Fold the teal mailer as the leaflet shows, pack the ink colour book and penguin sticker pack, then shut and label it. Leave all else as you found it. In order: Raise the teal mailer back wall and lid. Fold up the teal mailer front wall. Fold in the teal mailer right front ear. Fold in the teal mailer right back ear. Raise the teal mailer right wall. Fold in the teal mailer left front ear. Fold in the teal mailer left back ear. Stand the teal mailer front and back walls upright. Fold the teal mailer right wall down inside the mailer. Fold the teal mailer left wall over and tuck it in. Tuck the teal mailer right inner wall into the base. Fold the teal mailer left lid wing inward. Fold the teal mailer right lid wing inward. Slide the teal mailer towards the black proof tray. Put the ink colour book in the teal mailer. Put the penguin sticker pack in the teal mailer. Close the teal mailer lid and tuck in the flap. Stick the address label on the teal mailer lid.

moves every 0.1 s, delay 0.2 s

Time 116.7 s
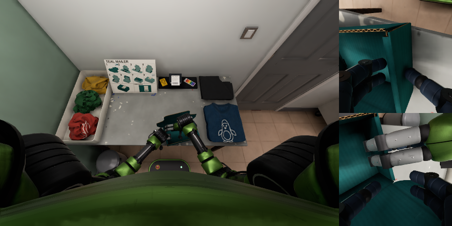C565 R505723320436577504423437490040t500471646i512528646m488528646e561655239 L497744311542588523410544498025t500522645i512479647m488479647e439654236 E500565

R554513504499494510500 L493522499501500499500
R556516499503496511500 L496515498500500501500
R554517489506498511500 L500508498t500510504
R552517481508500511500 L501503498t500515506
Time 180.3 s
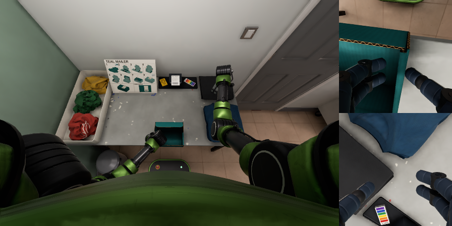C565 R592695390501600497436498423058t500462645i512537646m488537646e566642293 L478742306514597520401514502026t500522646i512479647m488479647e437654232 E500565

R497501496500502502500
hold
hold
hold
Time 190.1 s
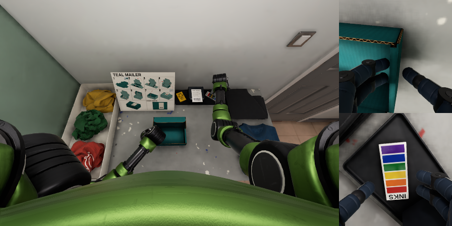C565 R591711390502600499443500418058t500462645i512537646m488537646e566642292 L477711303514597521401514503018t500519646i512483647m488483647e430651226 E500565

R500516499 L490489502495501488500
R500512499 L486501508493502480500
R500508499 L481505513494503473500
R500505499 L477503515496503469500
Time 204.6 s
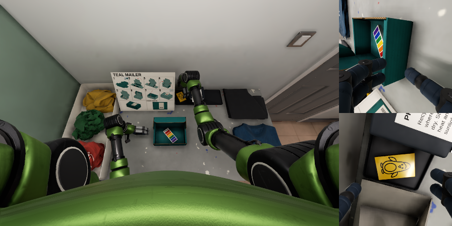C565 R527702390498600499539500408098t500442646i512556647m488557646e550644289 L463706309579562500438579500025t500522646i512479647m488479646e453653226 E500565

R500515499 L509502495502499512500
R500513499 L516502492505498521500
R501511498 L519500490509497528500
R501510498 L522498489513496532500
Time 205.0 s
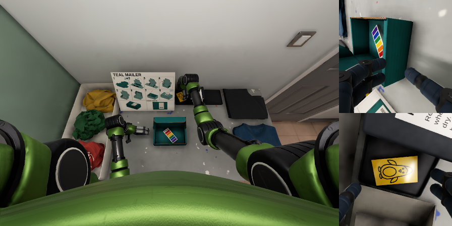C565 R527709390498600499540500408098t500442646i512556647m488557646e550643290 L464706309575566501434575500025t500522646i512479647m488479646e453652223 E500565

R501509498 L522498490515496532500
R500509499 L523498493516496530500
R500509500 L523500494515496529500
R500510500 L523502493512495527500
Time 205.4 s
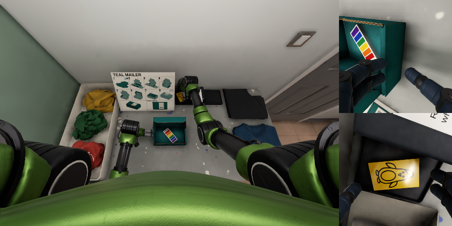C565 R527713390498600499540500408098t500442646i512556647m488557646e550643291 L470706306548587513412548504025t500522646i512479647m488479646e440649213 E500565

R500510500 L521504489507495526500
R500509500 L513502489500496517500
R500508499 L503497490494498506500
R500506499 L494489493491499497500
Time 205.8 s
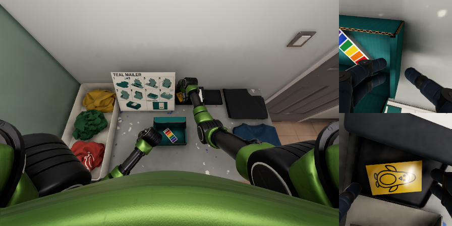C565 R527717390498600499540500408098t500442646i512556647m488557646e550643291 L477707304516595528401516504025t500522646i512479647m488479646e427650223 E500565

R500505499 L490482495492501491500
R500504499 L488486499493502486500
R500503499 L485495505492503479500
R500503499 L482502511493503474500
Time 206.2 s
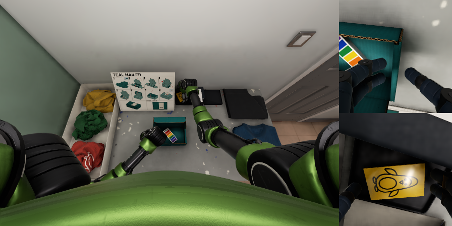C565 R527720390498600499540500408098t500442646i512556647m488557646e550642292 L476705301513597522401513501025t500522646i512479647m488479646e429651225 E500565

L479502515495502470500
R500502499 L477500516498502468500
R500502499 L474500516499502467500
R500502499 L472501515499503466500
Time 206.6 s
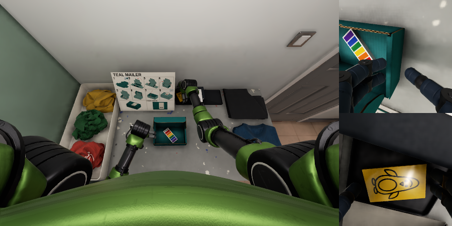C565 R527721390498600499540500408098t500442646i512556647m488557646e550642292 L472704303536593513407536502025t500522646i512479647m488479646e437649215 E500565

R500502499 L473503512498503468500
L485505505495503478500
R501502499 L498507498492503489500
L505505494
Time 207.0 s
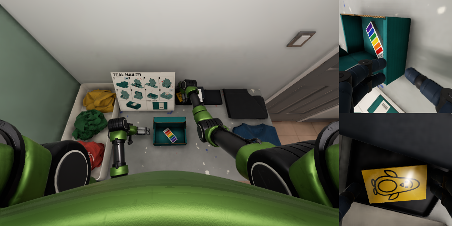C565 R527721390498600499540500408098t500442646i512557647m488557646e550642293 L463704309572568508431572503025t500522646i512479647m488479646e453651220 E500565

L504502495496501500500
hold
R501501498
Ri500499500
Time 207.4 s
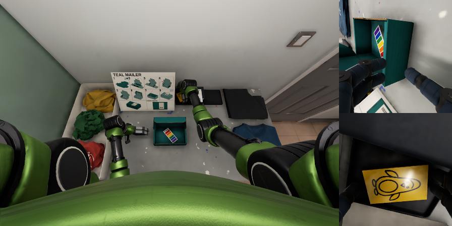C565 R527722390498600498539499408098t500442646i512558646m488557646e550642293 L463706308579561502439579500025t500522646i512479647m488479646e454653225 E500565

Rt500505500i500494500m500495500
hold
Rm500495500
Rt500505500i500494500m500494500
Rt500505500i500493500m500494500
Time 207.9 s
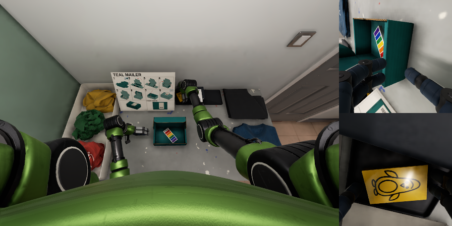C565 R527722390498600499539499408093t500444645i512556646m488554646e550642293 L463705308579561501439579499025t500522646i512479647m488479646e454653225 E500565

Rt500505500i500493501m500494500
Rt500505500i500493501m500494500
Rt500501500i500493501m500499500
hold
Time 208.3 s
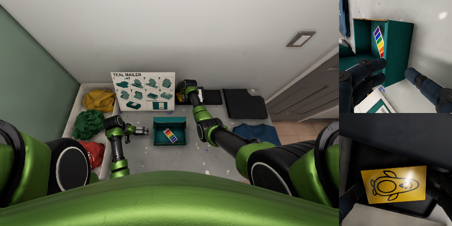C565 R527722390498600499540500408084t500449645i512551646m488549646e550642293 L463705308579562501438579499025t500522646i512479647m488479646e454653225 E500565

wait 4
Rt500504500i500496500m500496500
Rt500510500i500492500m500492500
Rt500515499i500488500m500488500
Rm500488500
Rt500515499i500486500m500486500
hold
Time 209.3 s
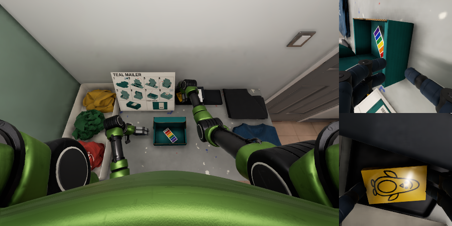C565 R527722390498600498539499408081t500451645i512549646m488549646e550642293 L463705308579562501438579499025t500522646i512479647m488479646e454653225 E500565

hold
R500488498
R500475498
R500463498
R501460498
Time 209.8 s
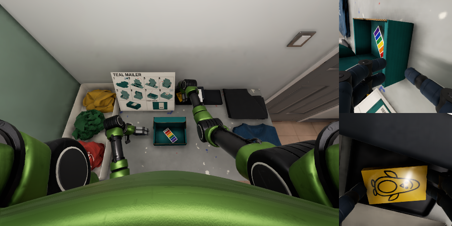C565 R527720390498600498540499408080t500452645i512549646m488548646e550642293 L463705308579562501438579499025t500522646i512479647m488479646e454653225 E500565

R501460498
R501463499
R500466499
R501471498500498499500
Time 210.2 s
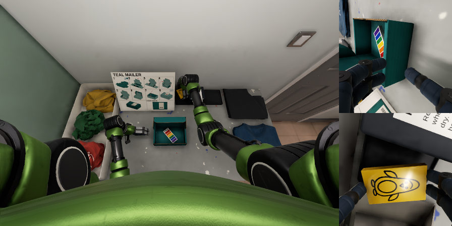C565 R527707390498600499540500408080t500452645i512548646m488548646e550644289 L463705308579562501438579499025t500522646i512479647m488479646e454653225 E500565

R503480494501494498500
R505488488502487495500
R511495477504476491500
R515497467506464487500
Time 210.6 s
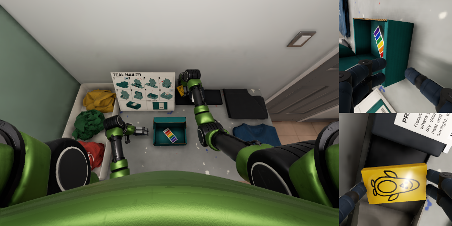C565 R528698389499600500543500410080t500452645i512548646m488548646e551644288 L463705308579562501438579499025t500522646i512479647m488479646e454653224 E500565

R519497458508454484500
R520496453510448483500
R520497452510447483500
R519498453509449484500
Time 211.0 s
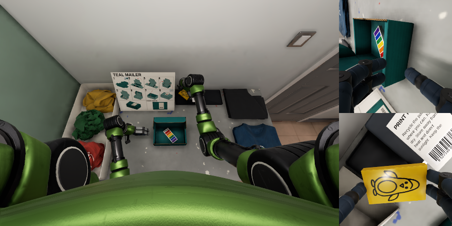C565 R533697378513599510576496435080t500452645i512548646m488548646e553649278 L463705308579562501439579499025t500522646i512479647m488479646e454653224 E500565

R518499454508451484500
R519500455508453485500
R519500454508453485500 L500500500
R519500454508453485500
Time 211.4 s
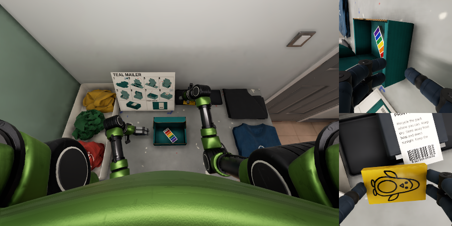C565 R539696363519593531598484489080t500452645i512548646m488548646e556654261 L463705308579562501438579499025t500522646i512479647m488479646e454653225 E500565

R519499452508453485500
R518499452508453485500
R517499450507453486500
R514499449507453485500
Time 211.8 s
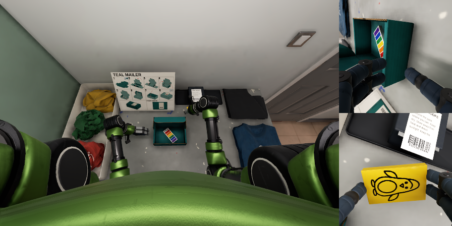C565 R545696350514587547589468533080t500452645i512548646m488548646e558655244 L463706309579562501439579499025t500522646i512479647m488479646e454653225 E500565

R509499447506453485500
R505499446506453483500
R500499446506454482500
R497500446506454480500
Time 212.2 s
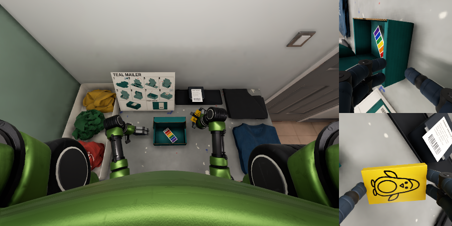C565 R550696331496581559546449573080t500452645i512548646m488548646e558653227 L463706309579562501438579499025t500522646i512479647m488479646e454653225 E500565

R493500447507454478500
R491499449507455477500
R489499452507455477500
R487499456506457479500
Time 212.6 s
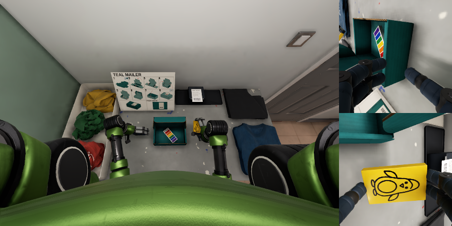C565 R548696312483579559490439578080t500452645i512548646m488548646e559648210 L463706309579562501439579499025t500522646i512479647m488479646e454653225 E500565

R483499464505459481500
R478499473504462483500
R470500485503465484500
R462501495503466485500
